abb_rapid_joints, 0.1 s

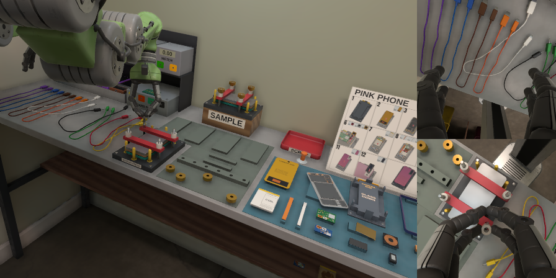R joints -31 49 27 15 114 150 17, 530 56 108, -28 -25 -93, -67 75 0, 0, tips 18 -6 146, 18 7 146, -18 14 147, -18 -15 147. L joints 34 9 76 23 127 138 -147, 496 479 146, 0 0 -100, 50 -87 0, 126, tips 18 74 147, 18 -74 147, -18 -74 147, -18 74 147. Torso joints 739. Base. Camera -122 -545 498, 77 43 -46, 54 -84 11
T_ROB_R: MoveAbsJ [-31.3,49.0,27.5,15.4,114.4,149.6,17.0], vmax, fine, tool0;
T_ROB_R: g_MoveTo 0.0;
T_ROB_R: Set_thumb [18.4,-6.4,146.0];
T_ROB_R: Set_index [18.4,6.8,145.8];
T_ROB_R: Set_middle [-18.4,13.5,147.1];
T_ROB_R: Set_ring [-18.4,-14.8,147.0];
T_ROB_L: MoveAbsJ [34.2,9.4,75.8,22.8,127.5,138.1,-146.9], vmax, fine, tool0;
T_ROB_L: g_MoveTo 126.1;
T_ROB_L: Set_thumb [18.4,74.0,146.6];
T_ROB_L: Set_index [18.4,-74.1,146.5];
T_ROB_L: Set_middle [-18.4,-74.1,146.5];
T_ROB_L: Set_ring [-18.4,74.1,146.5];
Set_torso [738.9];
Set_base [0.0,0.0,0.0];

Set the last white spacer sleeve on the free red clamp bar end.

T_ROB_R: MoveAbsJ [-31.2,48.9,27.1,15.8,114.6,149.4,17.2], vmax, fine, tool0;
T_ROB_R: Set_thumb [18.4,-3.9,145.1];
T_ROB_R: Set_index [18.4,3.4,145.1];
T_ROB_R: Set_middle [-18.4,7.3,145.0];
T_ROB_R: Set_ring [-18.4,-8.7,145.0];
Set_base [0.1,0.1,0.0];
